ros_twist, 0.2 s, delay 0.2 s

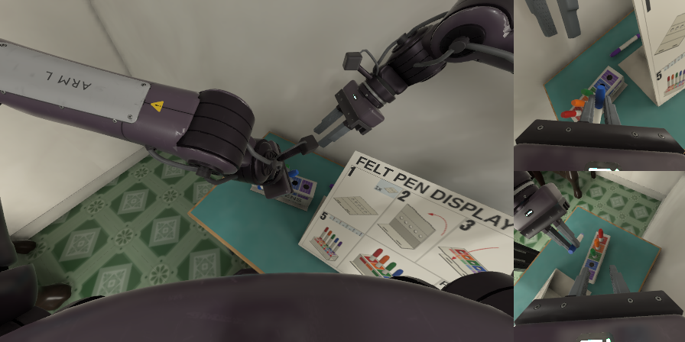R 448 -186 230, 2 54 -84, 100 -4 0, 38. L 378 -95 162, 39 -46 -80, -92 -20 -33, 16. Base. Camera 127 -5 534, 59 -3 -81, -6 -100 0

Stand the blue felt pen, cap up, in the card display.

right_twist: {linear: {x: 0.000, y: 0.000, z: 0.000}, angular: {x: 0.00, y: 0.00, z: 0.00}}
right_gripper: {position: 0.038}
left_twist: {linear: {x: 0.038, y: -0.061, z: 0.031}, angular: {x: -0.54, y: -0.09, z: 0.42}}
left_gripper: {position: 0.000}
cmd_vel: {linear: {x: 0.000, y: 0.000}, angular: {z: 0.00}}
